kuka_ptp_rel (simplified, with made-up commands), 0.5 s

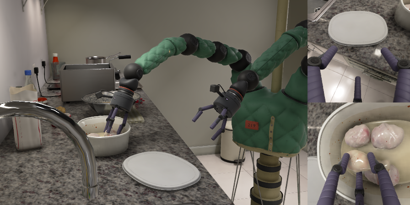R joints 13 67 -8 48 161 -37 0, 842 -354 67, 54 -3 -84, -11 -99 -4, 44. L joints -13 15 74 42 117 -6 72, 723 -19 106, 73 -30 -62, -4 -92 40, 95. Torso joints 264. Camera 1681 467 466, -78 -58 -24, -59 81 -1

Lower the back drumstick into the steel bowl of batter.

R: PTP_REL {A1 -1.35, A2 -5.66, A3 -0.02, A4 3.83, A5 -5.15, A6 -2.22, A7 1.69}
R: GRIP(41.3)
L: PTP_REL {A1 0.00, A2 0.14, A3 -0.13, A4 0.01, A5 0.03, A6 0.00, A7 -0.03}
